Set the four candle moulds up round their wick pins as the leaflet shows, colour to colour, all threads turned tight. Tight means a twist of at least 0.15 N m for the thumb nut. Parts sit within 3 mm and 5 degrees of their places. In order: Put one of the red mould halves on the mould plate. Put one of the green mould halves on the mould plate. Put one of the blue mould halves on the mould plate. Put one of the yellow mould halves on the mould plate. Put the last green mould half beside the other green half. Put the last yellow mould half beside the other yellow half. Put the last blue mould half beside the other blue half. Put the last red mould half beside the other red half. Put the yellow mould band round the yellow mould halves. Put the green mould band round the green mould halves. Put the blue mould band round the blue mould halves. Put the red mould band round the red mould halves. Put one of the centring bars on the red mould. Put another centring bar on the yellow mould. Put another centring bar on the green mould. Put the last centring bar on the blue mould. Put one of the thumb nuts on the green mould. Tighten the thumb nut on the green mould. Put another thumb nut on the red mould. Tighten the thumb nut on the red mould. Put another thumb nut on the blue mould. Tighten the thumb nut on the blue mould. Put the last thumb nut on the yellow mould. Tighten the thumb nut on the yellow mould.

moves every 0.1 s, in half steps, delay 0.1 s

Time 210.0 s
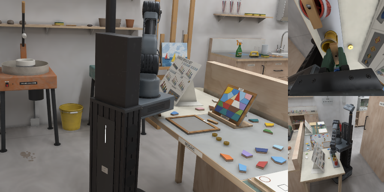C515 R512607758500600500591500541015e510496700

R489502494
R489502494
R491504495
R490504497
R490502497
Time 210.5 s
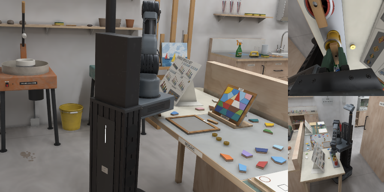C515 R509607756501600500591500541015e509496699

R489502494
R491502495
R496506498
R498510499
R500512500
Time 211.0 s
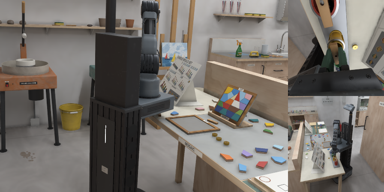C515 R507608755500600500591500541015e508496699

R500512500
R500510500
R500510500
R500512500
R501512498
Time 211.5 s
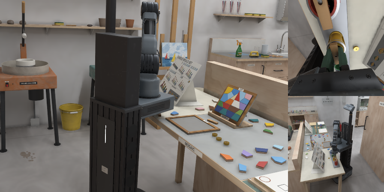C515 R507612755500600500591500541015e508497702

R501510498
R500506500
hold
hold
R500500500
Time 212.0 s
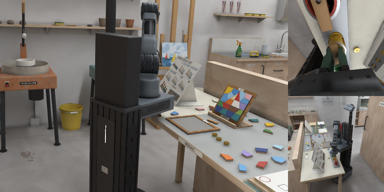C515 R507614755500600500591500541015e508498703

hold
hold
hold
R500500500500500500511
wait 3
R500496500
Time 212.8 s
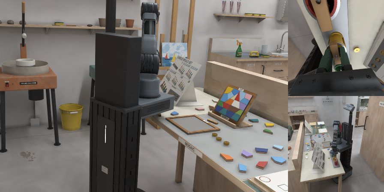C515 R507614755500600500591500541026e508498703

R499482502
R503468499500502500506
R520460488500508500500
R544460478500514500500
R564462464500522500500
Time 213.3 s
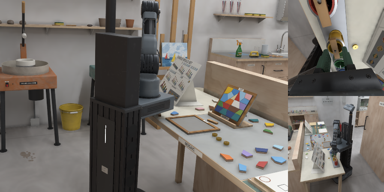C515 R508609755500600500592500540032e509495698

R581468455500526500500
R593482450500530500500
R597496450500532500500
R600500453500532500500
R598500457498530499500
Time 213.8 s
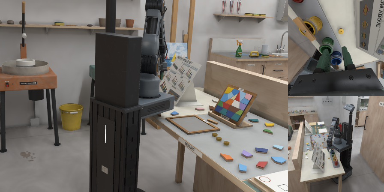C515 R531601742500600500599500514032e516490686

R588500463498526499500
R571502470499520497500
R552506478499512497500
R532508487498506499500
R516506495500504500500
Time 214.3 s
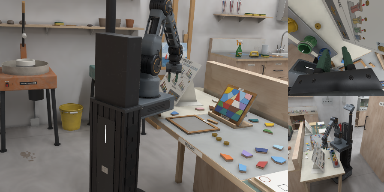C515 R552601733500600500600500493032e522490683

hold
hold
hold
B499500498
B496500490
